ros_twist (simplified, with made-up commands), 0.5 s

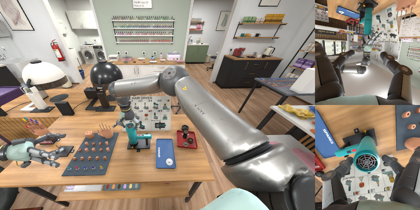R 645 -58 196, -1 -1 -100, 56 83 -1, 68, tips 0 -44 145, 23 102 129, 0 42 147, -23 102 129. L 585 263 294, 16 -93 -34, 99 17 1, 61, tips 0 40 145, 23 -101 131, 0 -39 147, -23 -101 131. Base. Head -24 36. Camera 136 -33 729, 74 -32 -59, -40 -92 0

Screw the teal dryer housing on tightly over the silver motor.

right_twist: {linear: {x: -0.002, y: -0.001, z: 0.000}, angular: {x: 0.02, y: 0.02, z: 2.01}}
right_gripper: {position: 0.068}
right_thumb: {thumb_x: 0.000, thumb_y: 0.000, thumb_z: 0.000}
right_index: {index_x: 0.000, index_y: 0.000, index_z: 0.000}
right_middle: {middle_x: 0.000, middle_y: 0.000, middle_z: 0.000}
right_ring: {ring_x: 0.000, ring_y: 0.000, ring_z: 0.000}
left_twist: {linear: {x: 0.000, y: 0.000, z: 0.000}, angular: {x: 0.00, y: 0.00, z: 0.00}}
left_gripper: {position: 0.062}
left_thumb: {thumb_x: 0.000, thumb_y: 0.000, thumb_z: 0.000}
left_index: {index_x: 0.000, index_y: 0.000, index_z: 0.000}
left_middle: {middle_x: 0.000, middle_y: 0.000, middle_z: 0.000}
left_ring: {ring_x: 0.000, ring_y: 0.000, ring_z: 0.000}
cmd_vel: {linear: {x: 0.000, y: 0.000}, angular: {z: 0.000}}
head: {pan: 0.00, tilt: 0.00}
